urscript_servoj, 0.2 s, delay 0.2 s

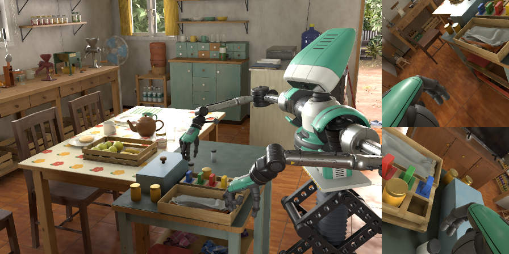R joints 90 68 -91 91 108 -50 -36, 547 -292 904, 0 0 -100, 64 77 0, 37, tips 15 22 124, 23 74 125, 6 74 125, -10 40 65, -21 39 59. L joints 79 103 -69 110 116 -61 -36, 412 417 1003, 0 -1 -100, -78 63 0, 57, tips 15 -11 124, 24 -83 125, 6 -83 125, -10 -40 66, -22 -39 59. Torso joints 242. Base. Camera 590 1484 1594, -2 -96 -29, -100 3 -2
servoj([1.5709, 1.1932, -1.5835, 1.5927, 1.8796, -0.8806, -0.6199]) # right
rq_move(155) # right
set_thumb([0.015, 0.022, 0.124]) # right
set_index([0.023, 0.074, 0.125]) # right
set_middle([0.006, 0.074, 0.125]) # right
set_ring([-0.010, 0.040, 0.065]) # right
set_little([-0.021, 0.039, 0.059]) # right
servoj([1.3859, 1.7991, -1.2001, 1.9244, 2.0259, -1.0650, -0.6216]) # left
rq_move(104) # left
set_thumb([0.015, -0.011, 0.124]) # left
set_index([0.024, -0.083, 0.125]) # left
set_middle([0.006, -0.083, 0.125]) # left
set_ring([-0.010, -0.040, 0.066]) # left
set_little([-0.022, -0.039, 0.059]) # left
set_torso([0.242])
set_base([0.000, 0.000, 0.0000])

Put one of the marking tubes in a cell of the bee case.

servoj([1.5075, 1.1760, -1.5902, 1.5681, 1.8777, -0.8196, -0.6549]) # right
rq_move(148) # right
set_thumb([0.015, 0.020, 0.124]) # right
set_middle([0.006, 0.075, 0.125]) # right
set_ring([-0.010, 0.041, 0.066]) # right
set_little([-0.021, 0.039, 0.060]) # right
rq_move(103) # left
set_thumb([0.015, -0.012, 0.124]) # left
set_little([-0.021, -0.039, 0.058]) # left
set_base([0.000, 0.000, 0.0006])
